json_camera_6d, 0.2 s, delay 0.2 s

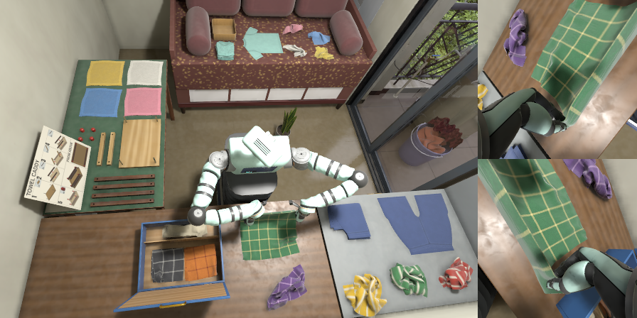R 37 324 1487, -38 -10 92, 10 98 15, 0, tips 12 33 105, 17 40 105, 3 40 106. L 335 312 1527, 1 -13 99, 4 -99 -13, 0, tips 9 -33 105, 16 -40 105, 3 -40 106. Base. Camera 1580, 9 -45 -89
{"right": {"position": [0.037, 0.324, 1.487], "rotation": [0.919, -0.149, 0.364, 0.099, 0.983, 0.153], "gripper": 0.000, "thumb": [0.012, 0.033, 0.105], "index": [0.017, 0.040, 0.105], "middle": [0.003, 0.040, 0.106]}, "left": {"position": [0.335, 0.312, 1.527], "rotation": [-0.999, -0.039, 0.006, 0.038, -0.990, -0.133], "gripper": 0.000, "thumb": [0.009, -0.033, 0.105], "index": [0.016, -0.040, 0.105], "middle": [0.003, -0.040, 0.106]}, "base": [0.000, 0.000, 0.000]}

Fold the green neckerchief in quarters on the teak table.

{"right": {"position": [0.036, 0.322, 1.487], "rotation": [0.919, -0.152, 0.363, 0.098, 0.982, 0.163], "gripper": 0.000, "thumb": [0.015, 0.053, 0.097], "index": [0.016, 0.029, 0.099], "middle": [0.004, 0.033, 0.102]}, "left": {"position": [0.335, 0.308, 1.528], "rotation": [-0.999, -0.043, 0.004, 0.041, -0.986, -0.160], "gripper": 0.000, "thumb": [0.014, -0.051, 0.098], "index": [0.016, -0.030, 0.100], "middle": [0.004, -0.033, 0.102]}, "base": [0.000, 0.000, 0.000]}
